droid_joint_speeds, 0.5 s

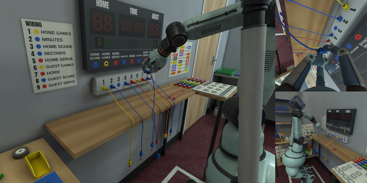R joints -33 -22 122 -52 50 76, 394 78 1107, 66 -21 -72, 69 -21 69, 22, tips 0 28 102, 14 6 147, -12 2 145. Torso joints 154. Base. Camera -92 719 1262, 62 -72 -32, -74 -67 5

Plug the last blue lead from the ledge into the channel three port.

[0.48, 0.64, -0.31, 0.50, -0.62, -0.80, 0.95, 0.000, 0.000, 0.000, 0.000, 0.000, 0.000, 0.000, 0.000, 0.000, 0.000, 0.000, 0.000, 0.000]
